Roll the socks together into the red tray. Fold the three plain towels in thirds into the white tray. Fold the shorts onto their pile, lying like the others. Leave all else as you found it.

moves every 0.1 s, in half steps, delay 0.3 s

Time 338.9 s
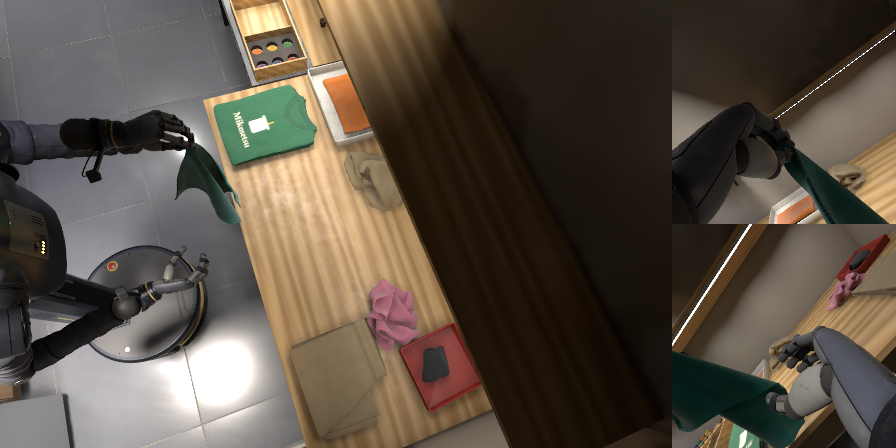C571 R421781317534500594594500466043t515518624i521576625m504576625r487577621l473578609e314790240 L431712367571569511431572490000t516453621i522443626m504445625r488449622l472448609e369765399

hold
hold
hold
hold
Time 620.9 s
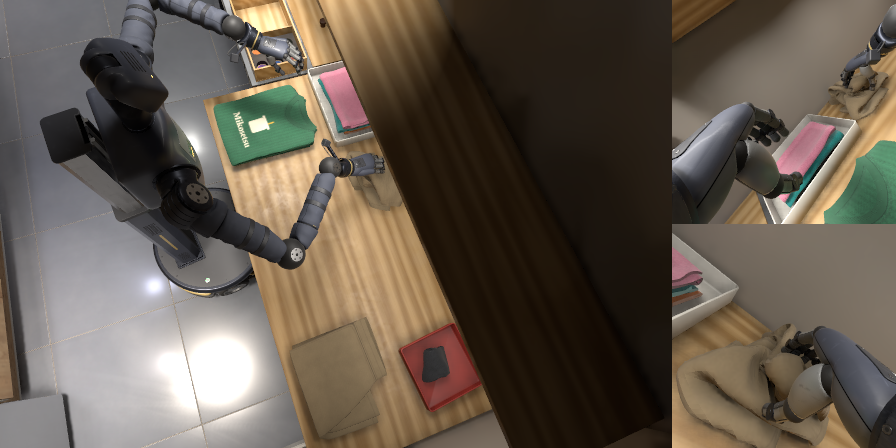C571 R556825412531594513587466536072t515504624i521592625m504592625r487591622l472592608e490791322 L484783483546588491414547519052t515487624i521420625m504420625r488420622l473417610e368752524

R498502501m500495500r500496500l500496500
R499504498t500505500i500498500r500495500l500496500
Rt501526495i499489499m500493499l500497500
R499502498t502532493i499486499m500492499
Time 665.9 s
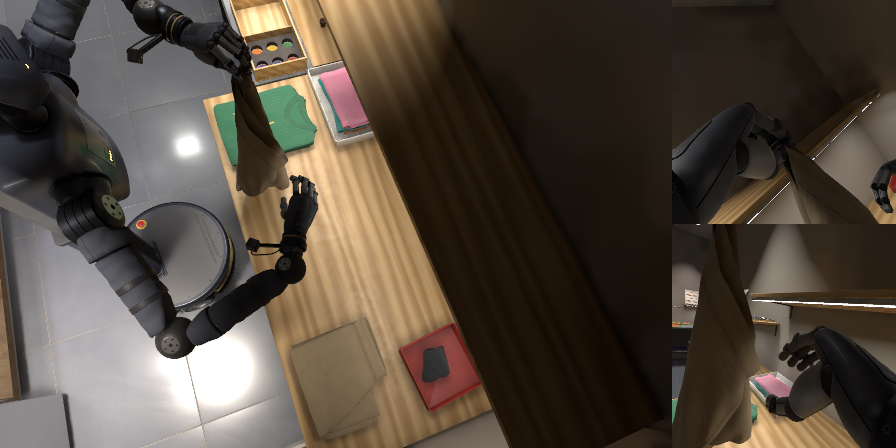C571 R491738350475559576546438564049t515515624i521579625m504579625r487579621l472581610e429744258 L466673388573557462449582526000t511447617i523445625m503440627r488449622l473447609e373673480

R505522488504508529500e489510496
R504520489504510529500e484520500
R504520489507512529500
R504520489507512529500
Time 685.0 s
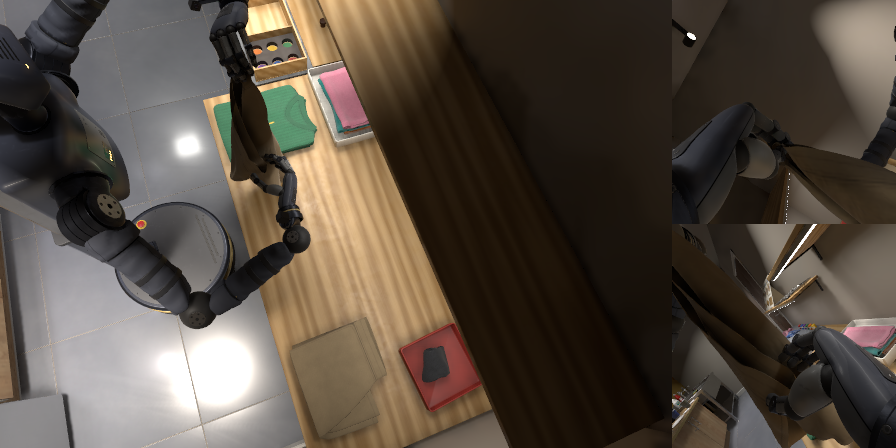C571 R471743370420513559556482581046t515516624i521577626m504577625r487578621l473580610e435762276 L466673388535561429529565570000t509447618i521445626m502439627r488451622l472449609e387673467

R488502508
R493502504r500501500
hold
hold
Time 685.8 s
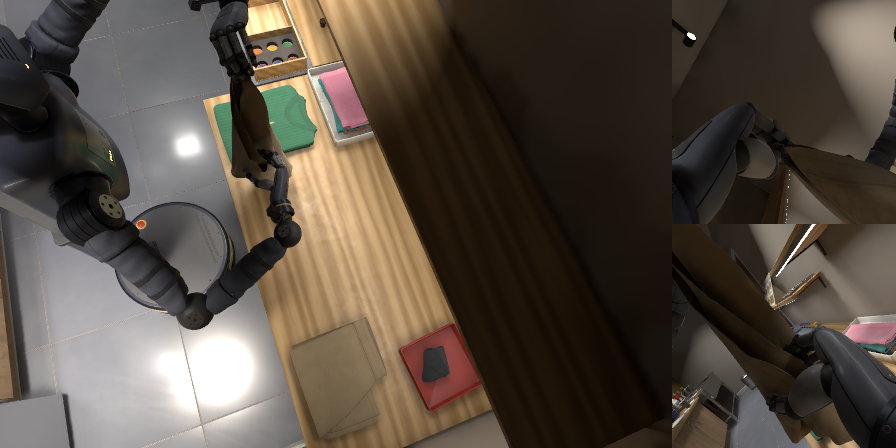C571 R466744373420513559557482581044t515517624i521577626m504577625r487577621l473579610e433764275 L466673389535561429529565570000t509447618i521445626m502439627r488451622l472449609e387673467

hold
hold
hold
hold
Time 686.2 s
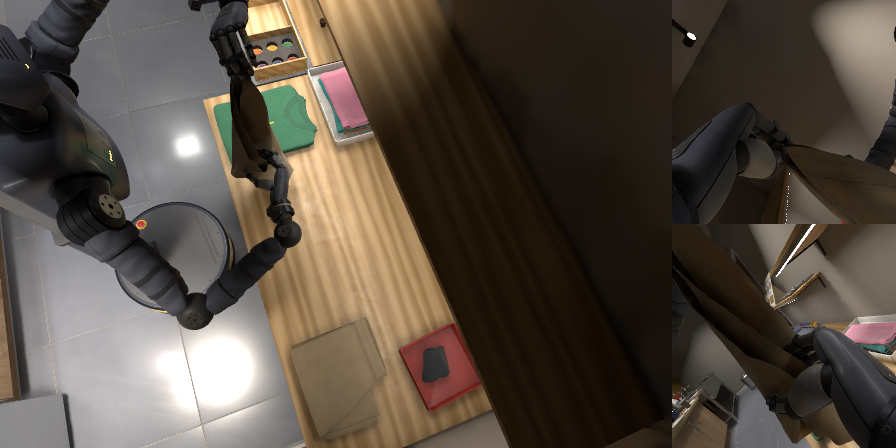C571 R466744373420514559557482581044t515517624i521577626m504577625r487577621l473579610e433764275 L466673389535561429529565570000t509447618i521445626m502439627r488451622l472449609e387673467

hold
hold
hold
hold
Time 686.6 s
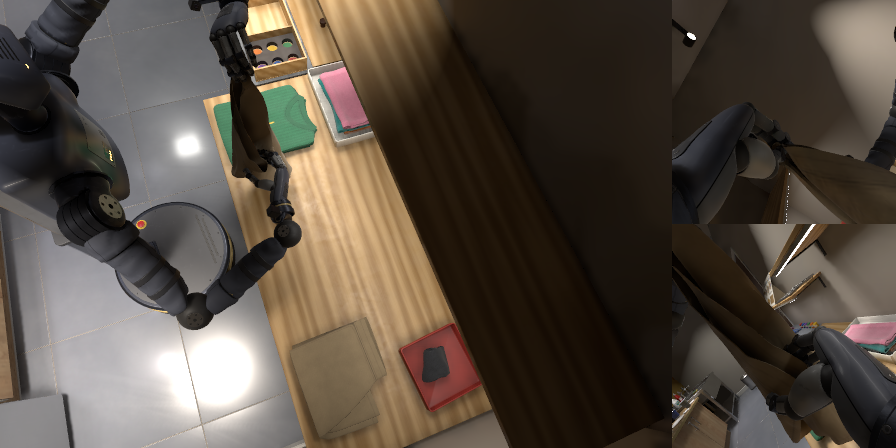C571 R466744373420514559557482581044t515517624i521577626m504577625r487577621l473579610e433764275 L466673389535561429529565570000t509447618i521445626m502439627r488451622l472449609e387673467

hold
hold
hold
hold
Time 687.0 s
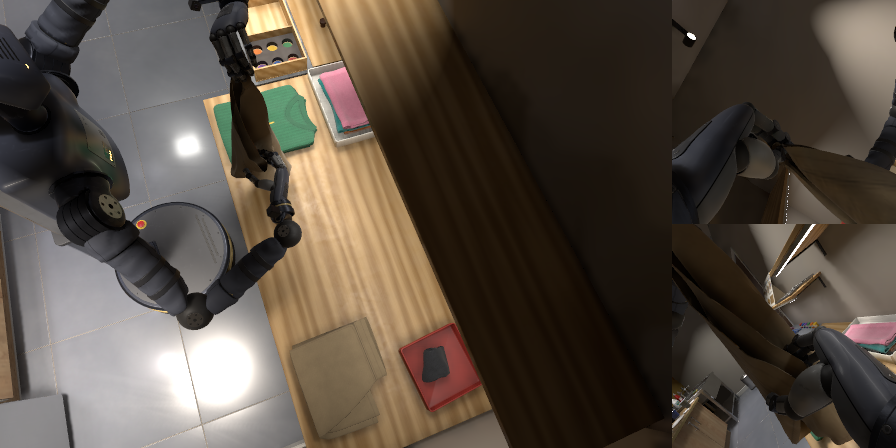C571 R466744373420514559557482581044t515517624i521577626m504577625r487577621l473579610e433764275 L466673389535561429529565570000t509447618i521445626m502439627r488451622l472449609e387673467

hold
hold
hold
hold
hold
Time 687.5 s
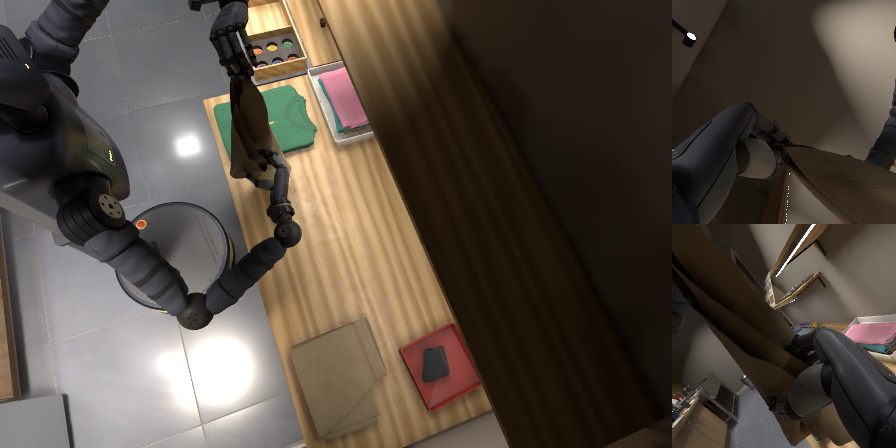C571 R466744373420514559557482581044t515517624i521577626m504577625r487577621l473579610e433764275 L466673389535561429529565570000t509447618i521445626m502439627r488451622l472449609e387673467

hold
hold
hold
hold
hold
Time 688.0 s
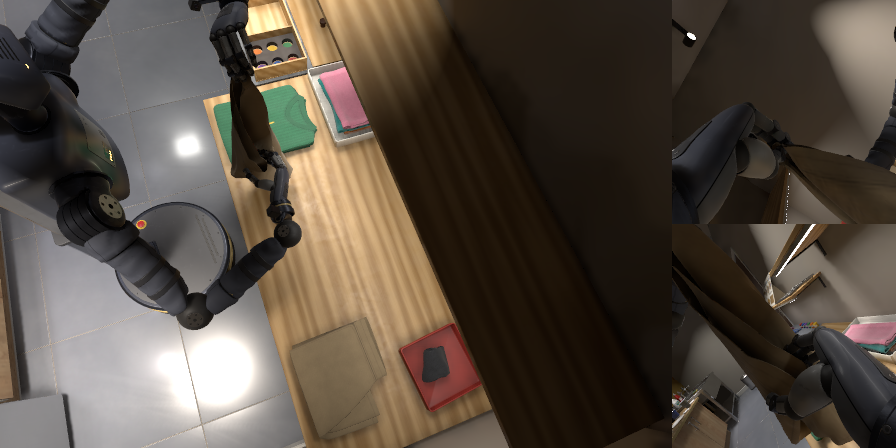C571 R466744373420514559557482581044t515517624i521577626m504577625r487577621l473579610e433764275 L466673389535561429529565570000t509447618i521445626m502439627r488451622l472449609e387673467

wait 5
Rt500501500i500498500m500499500r500499500
Rt500506500i500496500m500498500r500494500l500494500
Rt501513498i500493499m500496499
Rt501517497i500491498m500495499r500494500l500494500
Rt501510498i500494499m500495499r500496500l500496500
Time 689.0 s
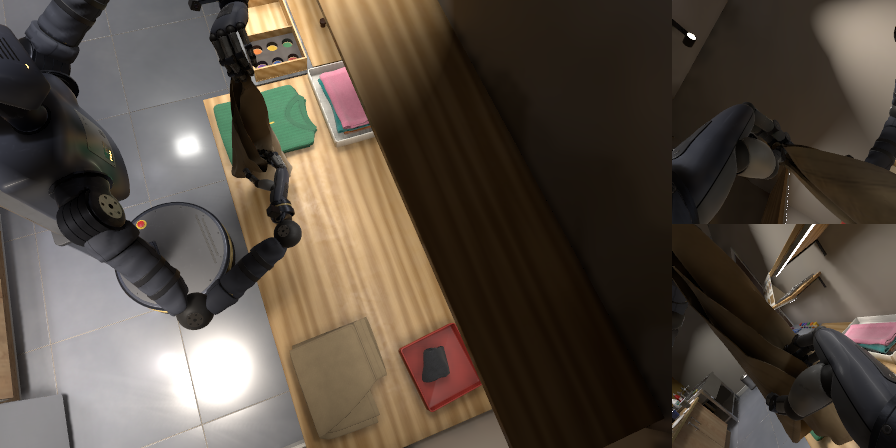C571 R466744373420514559557482581044t515517624i521576626m504576625r487577621l473579610e433764275 L466673389535561429529565570000t509447618i521445626m502439627r488451622l472449609e387673467

Rt500502500m500497500r500496500l500496500
R501498502m500498500r500496500l500496500
Rt500503500i500496500m500497500r500496500l500496500
Rt500502500i500497500
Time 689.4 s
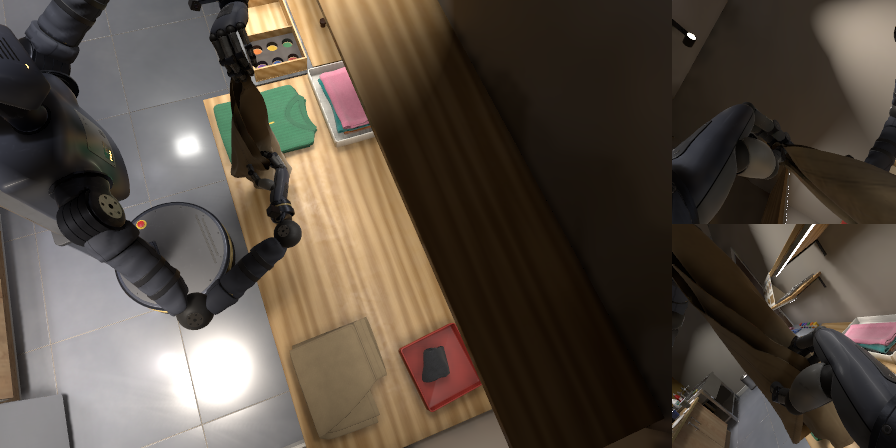C571 R466744373420514559557482581021t516533622i521567624m504571624r487569621l473571610e433764275 L466673389535561429529565570000t509447618i521445626m502439627r488451622l472449609e387673467

R498500501m500498500r500498500l500498500
Rt500509498i500495499m500496500r500497500l500497500
Rt501510497i500494499m500495500
R501500502t501515495i499491498m500494499r500497500l500498500
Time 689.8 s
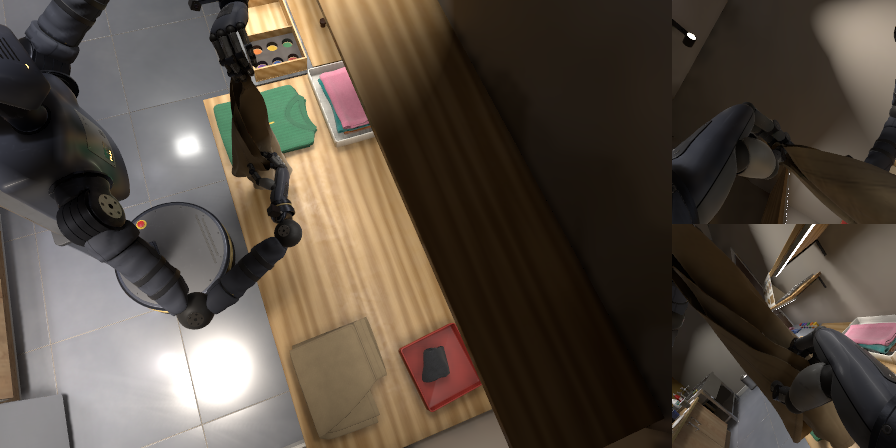C571 R466744373420513559557482581017t516533623i521564624m504568624r487565621l473567610e433764276 L466673389535561429529565570000t509447618i521445626m502439627r488451622l472449609e387673467

Rt502521490i499487495m500492497r500497500l499497500
Rt501514494i500491497m500494498r500497500l499497500
Rt501509497i500493498m500497500r500497500l500497500
R500498500t502518492i500487496m500495499l500498500
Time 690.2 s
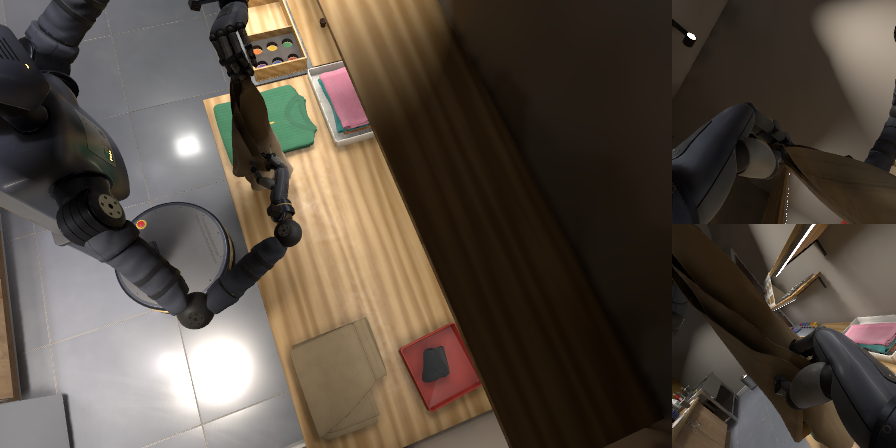C571 R466744374420513559557482581003t517543620i521558623m504562624r487562621l473564610e433764276 L466673389535561429529565570000t509447618i521445626m502439627r488451622l472449609e387673467

Rt502519491i499486495m500494498r500497500l500497500
Rt503526485i499480492m501491497
R500500503t503527484i498479491m501491497r500497500l500497500
Rt503528483
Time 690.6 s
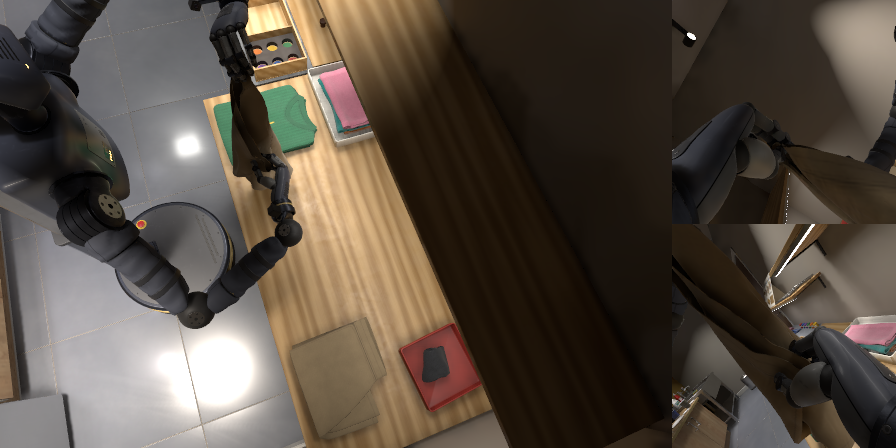C571 R466744374420513559557482581000t517544620i521559624m504559624r487558621l473560610e433764276 L466673389535561429529565570000t509447618i521445626m502439627r488451622l472449609e387673467

Ri498478491m500491497r500498500l500498500
R500498500
Rt504526484i503475490m501492496r500498500l500498500
Rt503527484m501492496r500498500
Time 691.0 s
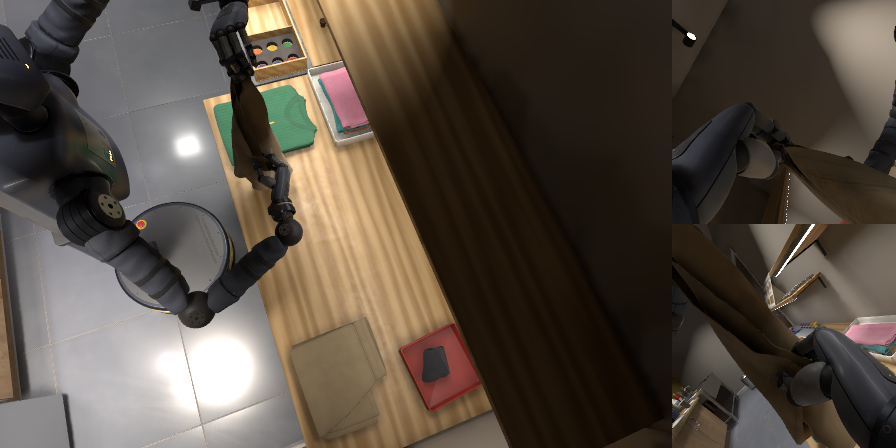C571 R466744374420513559557482581000t516547619i516560625m504556623r487555622l472557610e433764276 L466673389535561429529565570000t509447618i521445626m502439627r488451622l472449609e387673467

Ri500474489l500498500
Rr500498500
Rt502527483m501492496
Rl500499500
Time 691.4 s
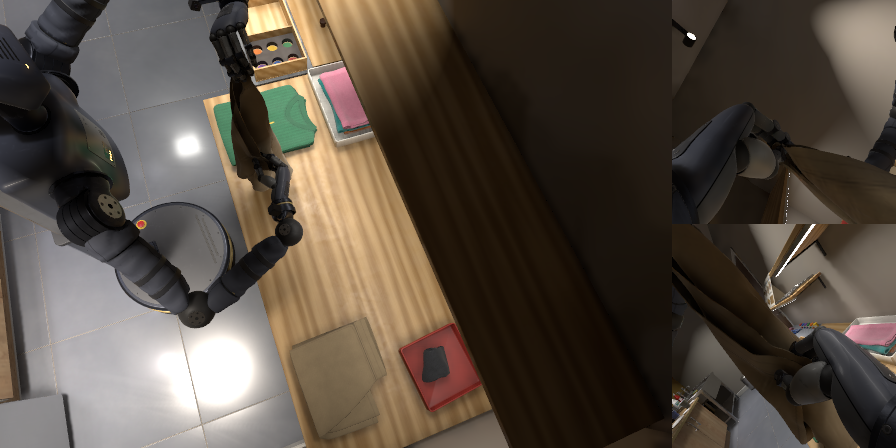C571 R467744374420513559557482581000t518548620i520560626m504554623r487553622l472555610e433764276 L466673389535561429529565570000t509447618i521445626m502439627r488451622l472449609e387673467

Ri500473488m500491496
Rm500491496
Rt502528483
Rt502528483
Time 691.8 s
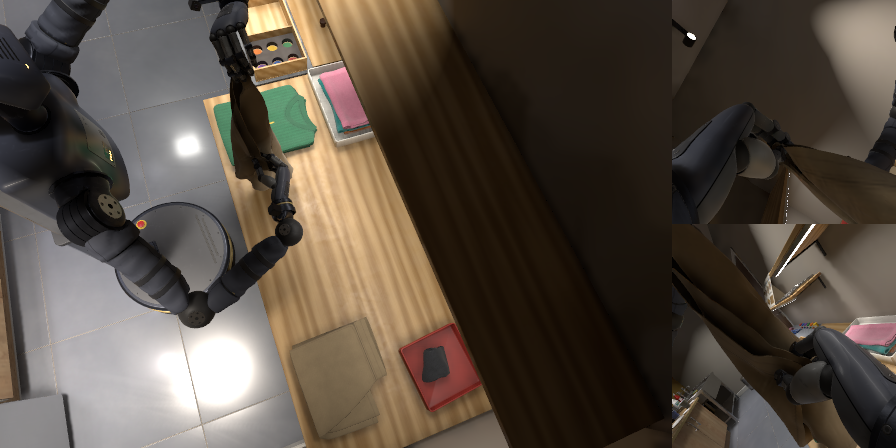C571 R467744374420513559557482581000t518548620i520560626m505554624r487551622l472553610e433764276 L466673389535561429529565570000t509447618i521445626m502439627r488451622l472449609e387673467

Rr500499500
Ri499472488m501492496l500499500
hold
Rt502529482
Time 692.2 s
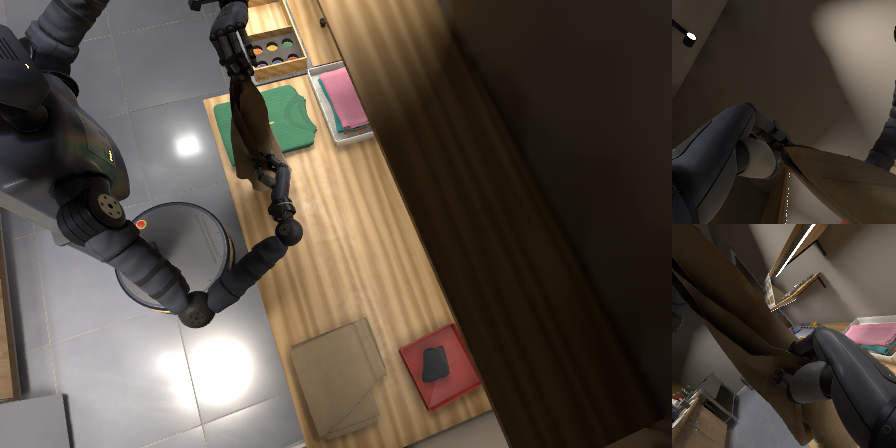C571 R467744374420514559557482581000t519548620i521561626m504552624r487551622l472553610e433764276 L466673389535561429529565570000t509447618i521445626m502439627r488451622l472449609e387673467

Rm500491495r500499500
Rl500499500
Ri499471487
hold
Ri499471487
hold
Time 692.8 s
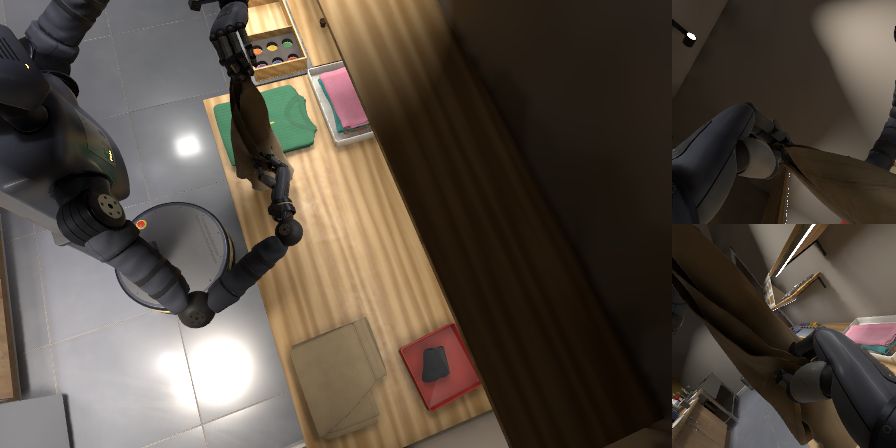C571 R467744374420514559557482581000t519548621i521561627m504552624r487550622l472552610e433764276 L466673389535561429529565570000t509447618i521445626m502439627r488451622l472449609e387673467

hold
hold
hold
hold
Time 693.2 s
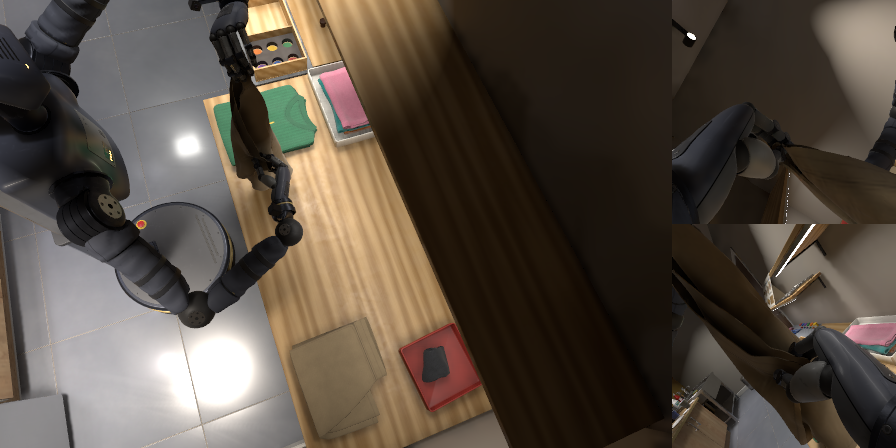C571 R467744374420514559557482581000t519548621i521561627m504552624r487549622l473551610e433764276 L466673389535561429529565570000t509447618i521445626m502439627r488451622l472449609e387673467

R503496500497502497500 L498500504500496500500
R507494499496504493500 L501500510498492501500
R513488497495508488500 L500500518497486503500
R517484495495510486500 L500500524494480502500
R519480497494512481500 L500502527494476502500
R520480496493514480500 L501506528494476505500
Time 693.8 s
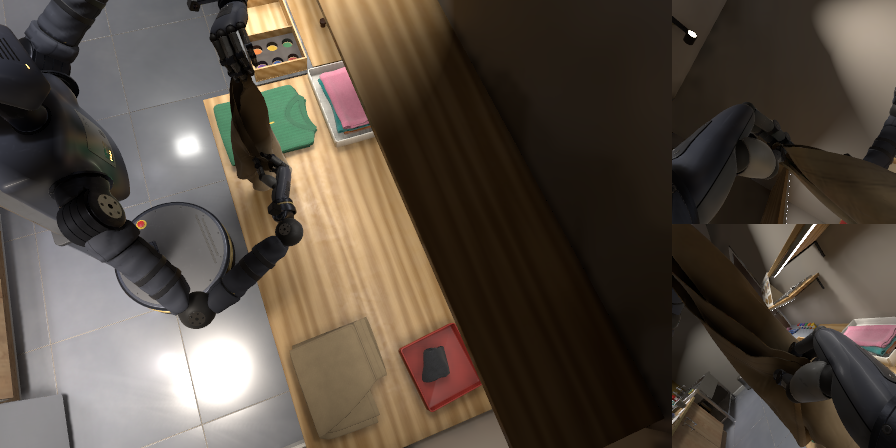C571 R468743374422516560557482580000t519548621i521561627m504552624r487549622l473551610e434763276 L466673389537561430526565571000t509447618i521445626m502439627r488451622l472449609e386673468

R520480496493514480500 L501506528494474505500
R523480496493514480500e507472483 L501506528493474504500
R521478497493514480500 L501506528493474504500
R520478499493514480500 L501508531493474504500
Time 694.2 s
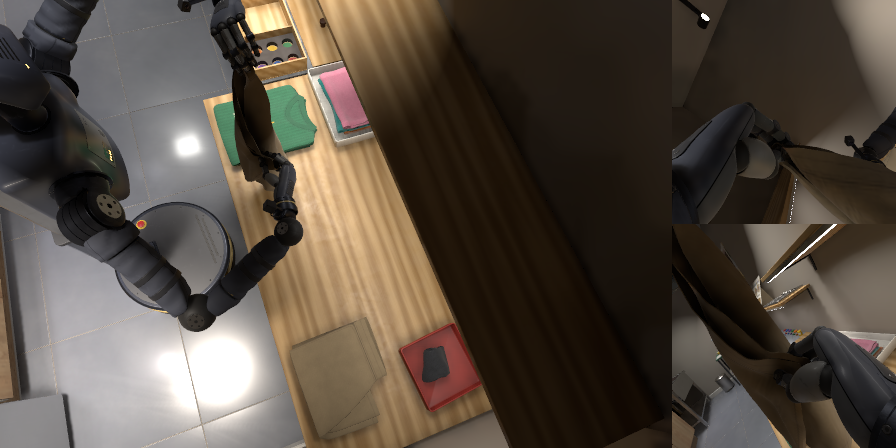C571 R472740374430529565561478576000t519548621i521561627m504552624r487549622l473551610e435759274 L467674395546559434513569571000t509447618i521445626m502439627r488451622l472449609e379673475

R518478500493514480500 L499508530494474505500
R516478500493514480500 L499508530494474505500
R516480500493514480500 L500508527493474504500
R515478502493514480500 L500510527493474504500
